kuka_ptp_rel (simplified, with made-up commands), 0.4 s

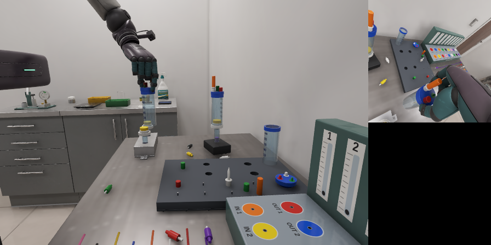R joints -85 38 -29 110 -30 44 121, 358 295 245, 2 -1 -100, 80 -60 2, 25, tips 15 19 124, 15 74 125, 7 45 62, -10 43 56, -22 42 50. Torso joints 882. Base. Camera 594 -337 290, -19 95 -23, 98 19 -3

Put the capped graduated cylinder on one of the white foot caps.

PTP_REL {A1 -1.12, A2 1.76, A3 4.37, A4 -3.08, A5 0.73, A6 3.96, A7 3.75}
GRIP(10.3)
